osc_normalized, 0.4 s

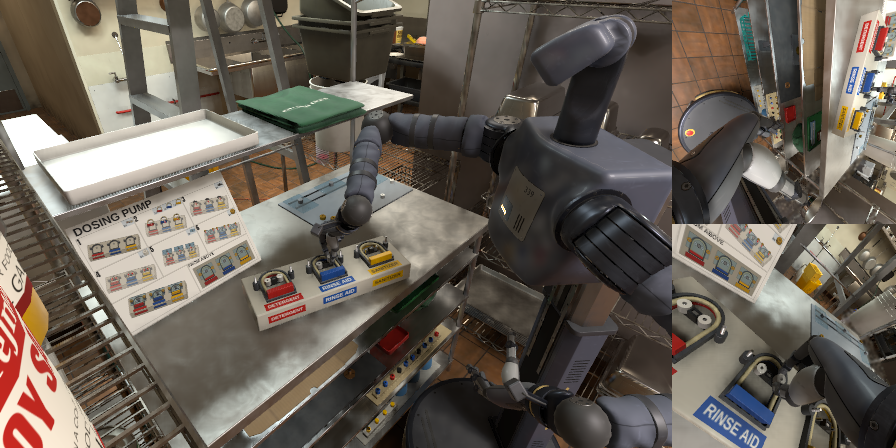R 510 -186 93, -1 0 -100, 51 -86 0, 4, tips 16 33 125, 16 59 126, 6 45 62, -10 43 55, -22 42 51. L 193 176 102, -13 -99 -5, -51 3 86, 96, tips 15 12 123, 21 -106 124, 4 -106 125, -13 -107 122, -28 -104 102. Base. Camera 531 671 771, -4 -83 -56, -100 6 -1

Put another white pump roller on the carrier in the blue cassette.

[-0.008, 0.014, 0.001, 0.000, 0.000, 0.000, 1.00, 0.000, 0.000, 0.000, 0.000, 0.000, 0.000, 0.000, 0.000, 0.000, 0.000, 0.000, 0.000, 0.000, 0.000, 0.000, 0.000, 0.000, 0.000, 0.000, 0.000, 0.000, -1.00, 0.000, 0.000, 0.000, 0.000, 0.000, 0.000, 0.000, 0.000, 0.000, 0.000, 0.000, 0.000, 0.000, 0.000, 0.000, 0.000, 0.000, 0.000]
